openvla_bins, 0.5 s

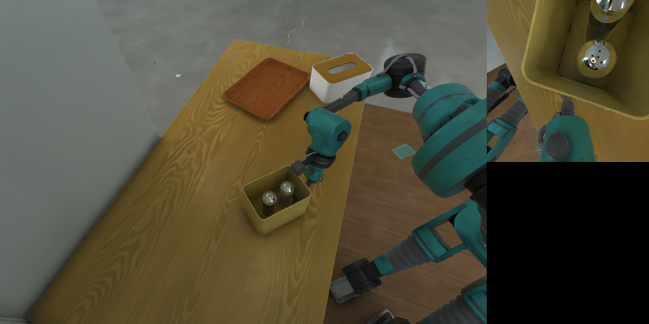R 159 82 670, -21 85 48, -83 -42 36, 40. Camera 638, -4 -57 -82

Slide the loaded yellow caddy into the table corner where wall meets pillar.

105 131 127 129 129 134 255
